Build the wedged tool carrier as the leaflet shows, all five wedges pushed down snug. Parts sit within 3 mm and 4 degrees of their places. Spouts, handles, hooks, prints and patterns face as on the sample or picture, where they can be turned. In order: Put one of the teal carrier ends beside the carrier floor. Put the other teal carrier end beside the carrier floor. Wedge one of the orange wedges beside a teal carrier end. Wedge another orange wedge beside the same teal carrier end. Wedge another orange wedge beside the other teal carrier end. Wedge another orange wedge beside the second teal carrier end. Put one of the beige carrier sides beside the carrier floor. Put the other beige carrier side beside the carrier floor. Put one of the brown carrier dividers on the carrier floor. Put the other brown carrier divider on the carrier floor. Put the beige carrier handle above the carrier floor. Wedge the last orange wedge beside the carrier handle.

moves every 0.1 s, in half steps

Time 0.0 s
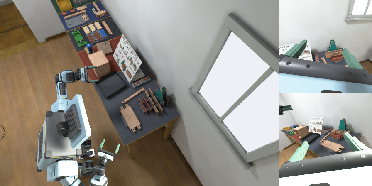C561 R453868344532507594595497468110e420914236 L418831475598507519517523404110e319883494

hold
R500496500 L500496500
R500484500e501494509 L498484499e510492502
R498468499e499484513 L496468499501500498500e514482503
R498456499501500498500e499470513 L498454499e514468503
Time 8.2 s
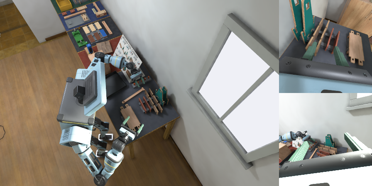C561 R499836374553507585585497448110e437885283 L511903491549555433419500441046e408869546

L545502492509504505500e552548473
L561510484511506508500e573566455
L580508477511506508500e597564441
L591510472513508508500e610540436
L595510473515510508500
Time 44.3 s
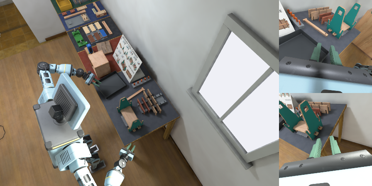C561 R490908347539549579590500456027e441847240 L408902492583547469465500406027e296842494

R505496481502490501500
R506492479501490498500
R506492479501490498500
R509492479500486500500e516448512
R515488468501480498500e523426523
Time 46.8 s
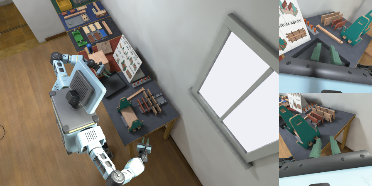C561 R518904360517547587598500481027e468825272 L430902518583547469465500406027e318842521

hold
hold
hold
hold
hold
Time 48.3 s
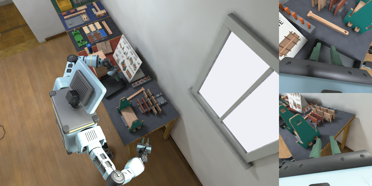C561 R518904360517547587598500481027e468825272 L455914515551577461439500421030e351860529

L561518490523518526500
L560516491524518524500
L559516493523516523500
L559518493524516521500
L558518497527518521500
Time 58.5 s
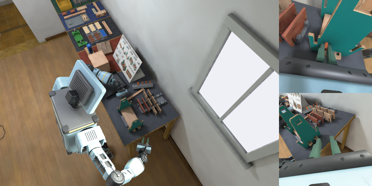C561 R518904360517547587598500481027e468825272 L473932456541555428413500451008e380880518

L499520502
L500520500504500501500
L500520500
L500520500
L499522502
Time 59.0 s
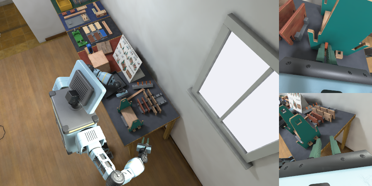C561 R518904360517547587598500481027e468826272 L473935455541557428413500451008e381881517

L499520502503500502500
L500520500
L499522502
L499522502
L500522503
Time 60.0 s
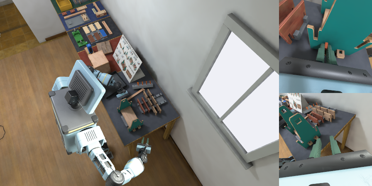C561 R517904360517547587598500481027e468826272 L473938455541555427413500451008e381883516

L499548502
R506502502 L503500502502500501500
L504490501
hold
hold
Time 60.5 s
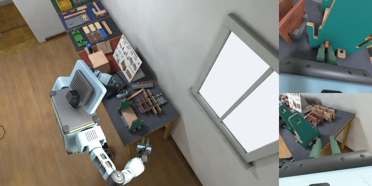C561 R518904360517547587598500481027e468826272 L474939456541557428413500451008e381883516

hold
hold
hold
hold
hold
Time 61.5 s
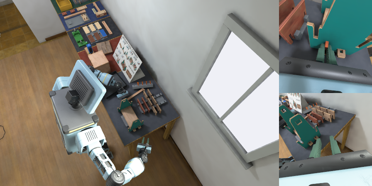C561 R518904360517547587598500481027e468826272 L474938456541557428413501451008e382883516

hold
hold
L500500500
hold
hold
hold
L500500500500500500522
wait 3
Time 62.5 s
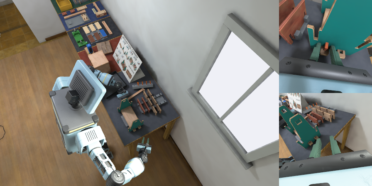C561 R518904360517547587598500481027e468826272 L474938456541557428413501451030e382883516

L499498502
L491480511496500499500
L486458524496498499500
L491454541500490503500
L501460554502482507538
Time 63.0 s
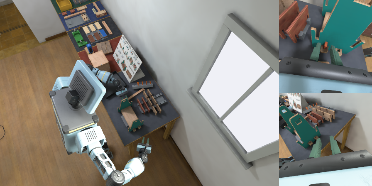C561 R518904360517547587598500481027e468826272 L472931461543556429414500448030e377879519

L511478554503474510500
L518494552504468511500
L520502552503466512500
L520502552501466511500
L519502550501466511500
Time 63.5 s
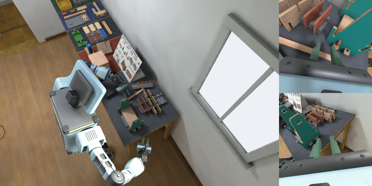C561 R518904360517547587598500481027e468826272 L476928476555562445433493426038e375872523

L518502552500466513500
L516504554500466513500
L515504552500466513500e507470508
L515502552500466513500
L516502554497466513500
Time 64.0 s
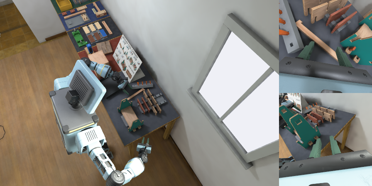C561 R518904360517547587598500481027e468826272 L481929490562569464461487409068e376864525

L518506552496466512500
L519506550496466512500
L520508552496466512500
L520508552494466511500
L520512549494468511500
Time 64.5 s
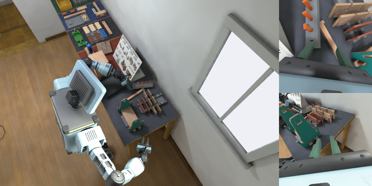C561 R518904360517547587598500481027e468826272 L486931504563575480494479402068e380863525

L524514544494470511500
L518514535494476508500
L513512523496484505500
L506508512499492502500
hold
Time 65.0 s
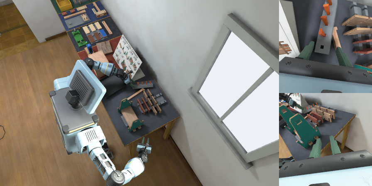C561 R518904360517547587598500481027e468826272 L490934512561578489514475404068e384864523

hold
L505520497
L509540495
L512546494500498500500e522518485
L512538497e521514486
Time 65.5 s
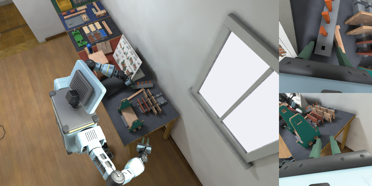C561 R518904360517547587598500481027e468826272 L492941512562578489514475404068e387867521

L506522499
hold
hold
L500500500500500500460
L500500500500500500460
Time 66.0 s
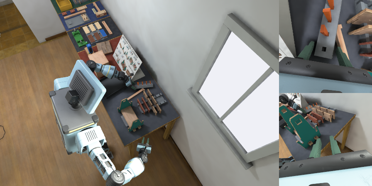C561 R518904360517547587598500481027e468826272 L492943511562578489515475404065e389868520

L500500500500500500460
L500500500500500500490
L500500500500500500490
L500500500500500500490
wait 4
L498498506503494500500
L495496509506488499500
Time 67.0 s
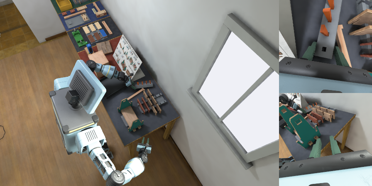C561 R518904360517547587598500481027e468826272 L492943512562578493518477404054e389868520

L497494510506486499500
L498494509506486499500
L499496512507486501500
L497498510509486502500
L498500509510488503500
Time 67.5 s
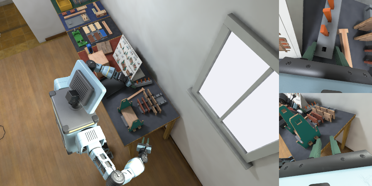C561 R518904360517547587598500481027e468826272 L491943515561579506531484406054e388868520

L499500507510490503500e510498497
L499502504513492503500
L500502503515492504500
L500502503515494504500
L500502503515494504500
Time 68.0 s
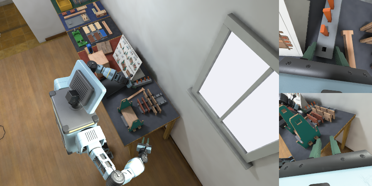C561 R518904360517547587598500481027e468826272 L491943516556580521539497408054e391869519

L500504503515494504500
L500502503515494504500
L500502503515494504500
L500502503515496504500
L500502503515496504500
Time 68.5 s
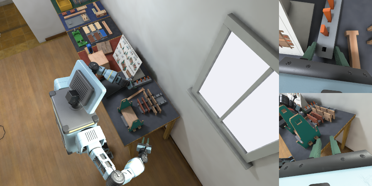C561 R518904360517547587598500481027e468826272 L491944517551579534543511411054e395870516

L500500503512496504500
L500500500
hold
L500500500501498498500
hold
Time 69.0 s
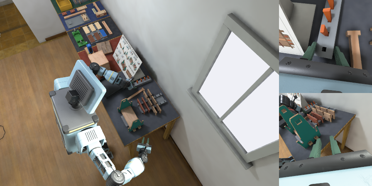C561 R518904360517547587598500481027e468826272 L491945517548578539545516412054e397871515

hold
L500498500500500500510
L497494500501500498500
L494476498
L494458495500500497500e488476516
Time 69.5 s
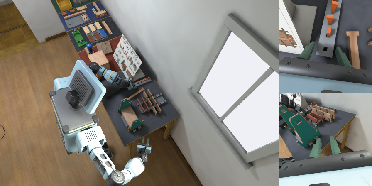C561 R518904360517547587598500481027e468826272 L490941517549578539545516412064e396870516

L504446498497502488500e482474519
L512448504496504479468
L521458509495504473500
L524468511495502471500
L519478508496502476500
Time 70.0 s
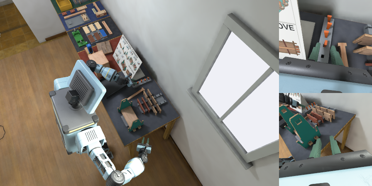C561 R518904360517547587598500481027e468826272 L495929519566567535545503411032e390867520

R500500500 L513486506498502483500
hold
L502498501500500497500
hold
hold
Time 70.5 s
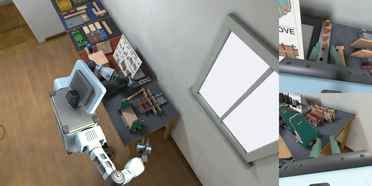C561 R518904360517547587598500481027e468826272 L496928519570563534545499410032e388868520

hold
hold
hold
hold
hold
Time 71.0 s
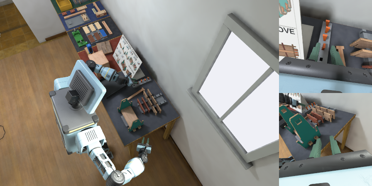C561 R518904360517547587598500481027e468826272 L496928519570563534545500411032e388868520

hold
L506520505
L510538510503504500500
L513542510
L512534507
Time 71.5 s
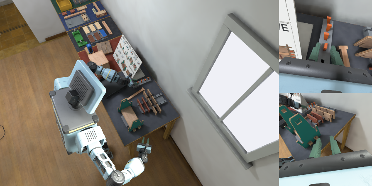C561 R518904360517547587598500481027e468826272 L498935521570563534543501410032e390872518

L506520502e511506493
hold
L500500500
L500500500500500500468
hold
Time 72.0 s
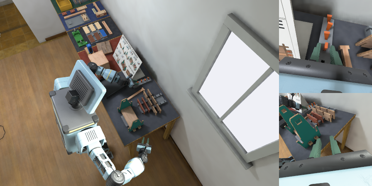C561 R518904360517547587598500481027e468826272 L499937521570563534543501410021e391872517

L500500500
hold
hold
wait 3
L498478499500500497500
L497454500501500496500
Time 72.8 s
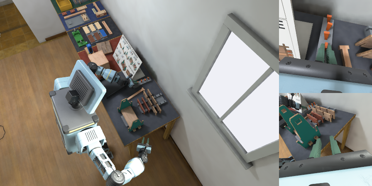C561 R518904360517547587598500481027e468826272 L499935521571562534543500410008e390872518

L499438502
L500438500
L501448498e499468512
L500464500
L501480498
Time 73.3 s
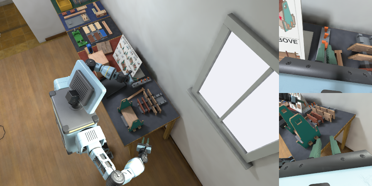C561 R518904360517547587598500481027e468826272 L498921521572561534543500410008e388865521

L500494500
hold
hold
L493496492500510500500
L488492483500520500500
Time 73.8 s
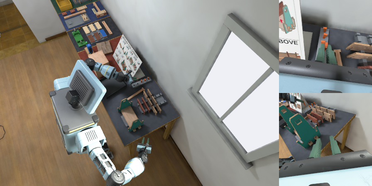C561 R518904360517547587598500481027e468826272 L497919520573561531538500408008e387864522

L483490476499528502500
L481492470498534503500
L480492464498536506500
L478494460498538506500e484458513
L476494456499538504500
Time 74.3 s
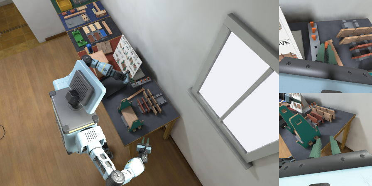C561 R518904360517547587598500481027e468826272 L492917510577564505507500400008e381857526

L473494453499538504500
L471496449499538504500
L469496445500538503500
L467498438500538503500
L467498436500538500500
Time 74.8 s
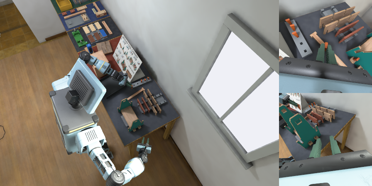C561 R518904360517547587598500481027e468826272 L484916495572566478471500404008e379846527

L465500432498538499500e507468498
L463502427500538497500e494496501
L461502423497538495500e481532505
L458506424495538493500e472554506
L455508424495538493500e473560502
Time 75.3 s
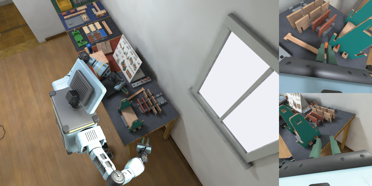C561 R518904360517547587598500481027e468826272 L473917475562562453440500420008e376848528

L457508425495536493500
L457514425493536492500
L456518430492538494500
L455522434492536494500
L461526439494532495500
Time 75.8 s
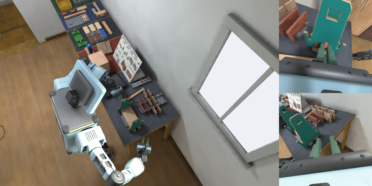C561 R518904360517547587598500481027e468826272 L461922456546555430417499445008e372863527

L478532454497522498500
L497534475498510499500
L502524491
hold
L500500500
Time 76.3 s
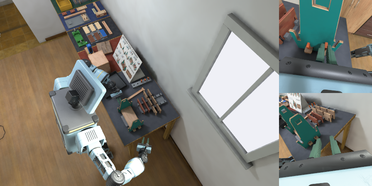C561 R518904360517547587598500481027e468826272 L460927451541554427413500451008e374869524

hold
hold
L501502498497500498500
L502504497494500498500
L502508497
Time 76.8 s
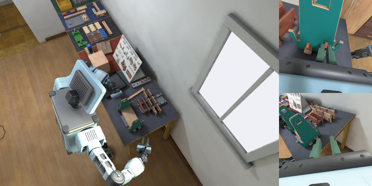C561 R518904360517547587598500481027e468826272 L460928450542552425413499451008e374871524

L501510496498500499500
L502510497
L501512498503500500500
L500512500
L500512500502500501500
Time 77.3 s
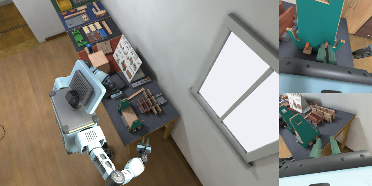C561 R518904360517547587598500481027e468826272 L461930450542552425413500451008e374873523

L500518500
L500522500503500502500
L500526497
L500532497506498502500
L500536497
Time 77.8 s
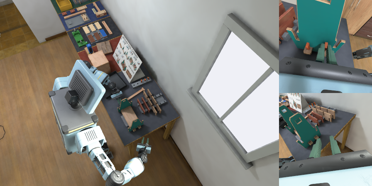C561 R518904360517547587598500481027e468826272 L461930450542551425413500451008e374873522

L500542497506500505500
L500546497
R504502501 L503500502500500500500
hold
hold
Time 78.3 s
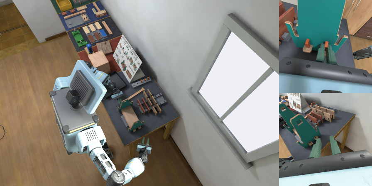C561 R518904360517547587598500481027e468826272 L462931450542551425413500451008e374874522

hold
hold
hold
hold
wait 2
L498508503503500502500
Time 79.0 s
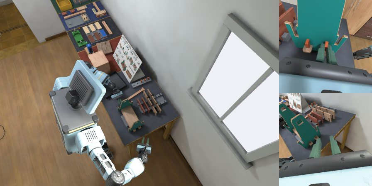C561 R518904360517547587598500481027e468826272 L461931450542551425413500451008e374874522

L498516503506500502500
L500520503506498502500
L499522502505498504500
L499520502505500504500
L498522503506500502500
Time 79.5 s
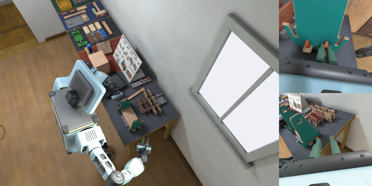C561 R518904360517547587598500481027e468826272 L461935450542554427413500451008e376874522

L498524503
hold
hold
hold
hold
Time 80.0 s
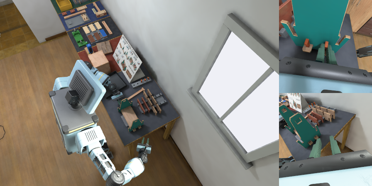C561 R518904359517547587598500481027e468826272 L461936450542555427413501451008e376875522

hold
hold
L498506503502500501510
L499498504500500500500
L502478501497500498500
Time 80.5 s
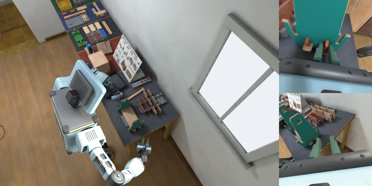C561 R518904360517547587598500481027e468826272 L461935450542554427413501451018e376875522

L501466498492500497500
L500468500488500496500
L500476500485500493500
L500482500483502492500
L500486500487502494500
